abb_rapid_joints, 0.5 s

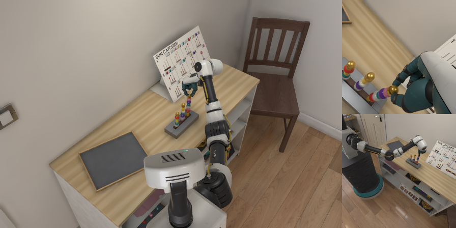R joints 65 53 58 58 -97 -39, 526 -607 992, 0 1 -100, 95 32 0, 3, tips 11 33 125, 18 57 126, 7 45 71, -10 40 64, -21 40 56. Torso joints 257. Base. Camera -227 303 2063, 48 -50 -72, -72 -70 0
MoveAbsJ [65.1,53.3,58.1,57.7,-97.0,-39.2], vmax, fine, tool0;
g_MoveTo 3.3;
Set_thumb [11.5,32.7,124.8];
Set_index [18.3,56.9,125.7];
Set_middle [6.9,45.2,70.6];
Set_ring [-9.6,40.0,63.6];
Set_little [-21.4,40.2,56.4];
Set_torso [256.8];
Set_base [0.0,0.0,0.0];

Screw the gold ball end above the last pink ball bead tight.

MoveAbsJ [65.0,53.3,58.2,57.8,-97.0,-39.2], vmax, fine, tool0;
g_MoveTo 10.3;
Set_thumb [16.1,28.1,123.8];
Set_index [14.8,63.7,125.6];
Set_middle [6.9,45.2,69.8];
Set_ring [-9.7,40.0,63.7];
Set_little [-21.2,40.2,56.5];
Set_base [0.1,0.1,0.0];
